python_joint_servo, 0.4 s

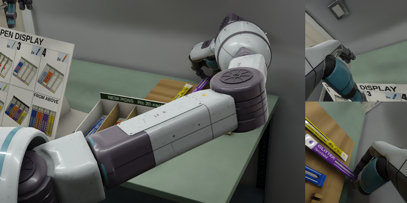R joints -41 119 72 65 129 -51 -79, 913 -550 41, 34 -15 -93, 46 89 3, 5, tips 21 40 153, 23 78 155, 9 54 81. L joints 142 28 -73 96 72 -98 64, 784 6 321, 0 0 -100, -100 0 0, 119, tips 22 14 152, 30 -130 154, 6 -130 154. Torso joints 272. Base. Camera -589 -543 852, 85 10 -52, 9 -99 -5
right.servo_j([-0.724, 2.077, 1.250, 1.134, 2.244, -0.894, -1.374])
right.gripper.move(0.005)
right.move_thumb(0.021, 0.040, 0.153)
right.move_index(0.023, 0.078, 0.155)
right.move_middle(0.009, 0.054, 0.081)
left.servo_j([2.484, 0.491, -1.277, 1.677, 1.257, -1.712, 1.116])
left.gripper.move(0.119)
left.move_thumb(0.022, 0.014, 0.152)
left.move_index(0.030, -0.130, 0.154)
left.move_middle(0.006, -0.130, 0.154)
torso.move(0.272)
base.move(0.000, 0.000, 0.000)

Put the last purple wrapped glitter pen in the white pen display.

right.servo_j([-0.581, 2.054, 1.226, 1.191, 2.179, -0.964, -1.247])
right.gripper.move(0.000)
right.move_thumb(0.022, 0.053, 0.149)
right.move_index(0.025, 0.065, 0.151)
right.move_middle(0.009, 0.056, 0.078)
